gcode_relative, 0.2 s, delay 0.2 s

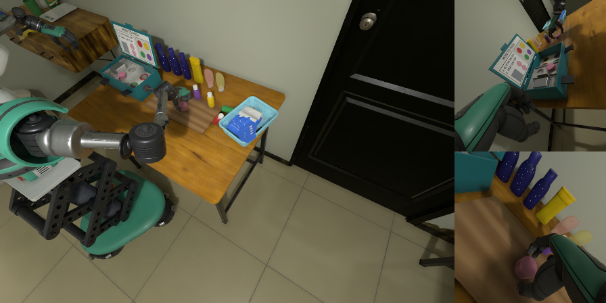R 564 -264 751, 0 0 -100, 98 20 0, 55, tips 15 12 124, 24 82 125, 6 82 125, -10 40 66, -22 39 59. L 544 409 900, 9 -15 -99, -49 86 -17, 22, tips 15 -29 125, 21 -65 125, 4 -65 126, -13 -66 122, -28 -68 109. Base. Camera 31 -874 1528, 42 30 -86, 47 -88 -7

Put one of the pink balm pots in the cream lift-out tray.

T1 G91 G1 X0.0 Y0.0 Z0.0 A0.0 B0.0 C0.0 S53.5
T1 M100 (thumb) -0.1 2.7 0.0
T1 M100 (index) 0.0 -2.0 0.0
T1 M100 (middle) 0.0 -2.6 0.0
T2 G91 G1 X0.0 Y0.0 Z0.0 A0.0 B0.0 C0.0 S22.0
